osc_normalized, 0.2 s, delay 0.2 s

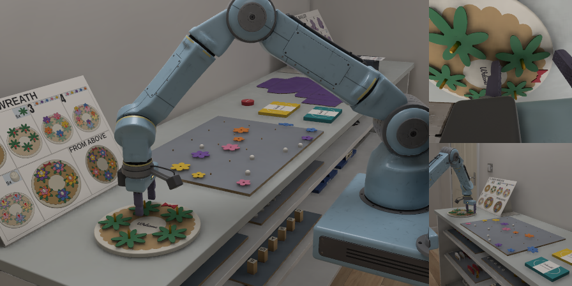R 548 318 31, 3 0 -100, 30 -95 1, 72. Base. Camera -142 1138 563, 48 -81 -34, -86 -51 -3

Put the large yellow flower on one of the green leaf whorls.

[0.067, -0.211, 0.101, 0.004, 0.011, -0.064, -0.67, 0.000, 0.000, 0.000]
